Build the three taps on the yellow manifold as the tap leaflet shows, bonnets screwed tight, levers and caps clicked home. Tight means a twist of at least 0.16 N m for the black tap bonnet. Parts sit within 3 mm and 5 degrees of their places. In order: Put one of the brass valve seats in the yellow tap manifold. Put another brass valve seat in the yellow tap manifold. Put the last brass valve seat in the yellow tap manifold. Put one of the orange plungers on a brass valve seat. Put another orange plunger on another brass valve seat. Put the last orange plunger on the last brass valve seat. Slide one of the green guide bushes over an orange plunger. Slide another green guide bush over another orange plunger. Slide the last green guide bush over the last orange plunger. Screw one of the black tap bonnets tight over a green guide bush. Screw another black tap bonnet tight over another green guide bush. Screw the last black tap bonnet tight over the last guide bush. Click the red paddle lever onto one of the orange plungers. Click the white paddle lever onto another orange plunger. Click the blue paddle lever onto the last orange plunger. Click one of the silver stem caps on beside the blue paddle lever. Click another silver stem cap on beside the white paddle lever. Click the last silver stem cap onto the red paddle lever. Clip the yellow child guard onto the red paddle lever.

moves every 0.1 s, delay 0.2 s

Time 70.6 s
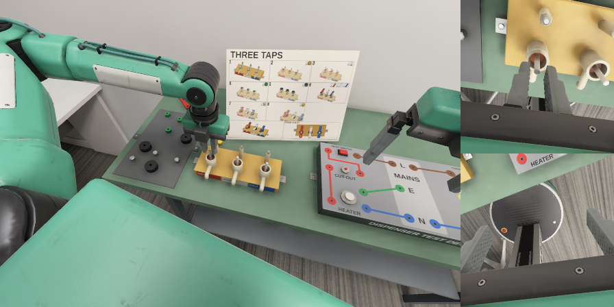C552 R571565293499600500591501458110e647524244 L483610342500600500597500475017e391543347 E525552

L474502524
L469510529
L465516533
L464522534
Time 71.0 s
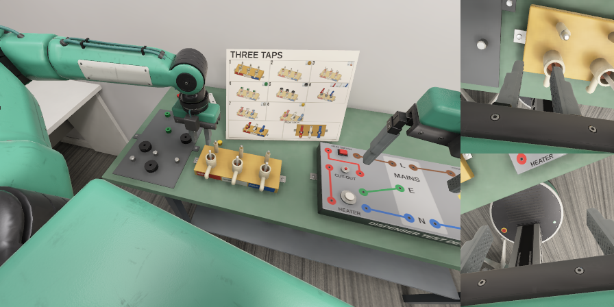C552 R571564293499600500591501458110e647524244 L474608351500600500597500475031e381544340 E525552

L465525534
L465526533e485508486
L465525533e489505489
L465522533
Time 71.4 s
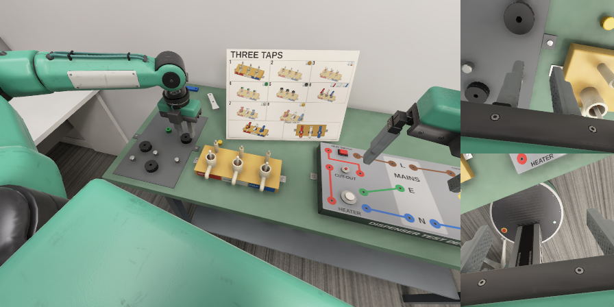C552 R571564293499600500591501458110e647524243 L459618366500600500597500475031e372550332 E525552

L467518531
L472512527
L479505520
L487500513
